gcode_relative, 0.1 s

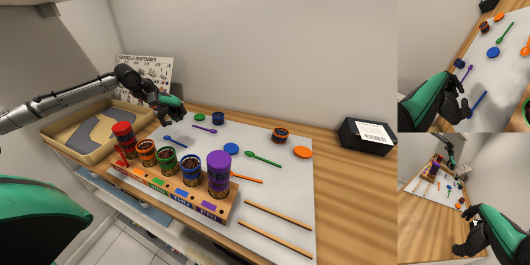R 496 -388 214, 9 24 -97, 36 90 25, 69, tips 15 5 124, 24 89 125, 6 89 126, -10 40 66, -21 40 59. L 495 364 123, 3 10 -100, -91 42 2, 5, tips 18 -31 105, 19 -60 106, 6 -43 73, -10 -40 66, -21 -39 59. Base. Head 29 31. Camera 138 43 439, 67 41 -61, 48 -88 -6

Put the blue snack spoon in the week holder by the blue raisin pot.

T2 G91 G1 X4.3 Y7.8 Z-12.6 A0.3 B-0.2 C3.9 S10.3
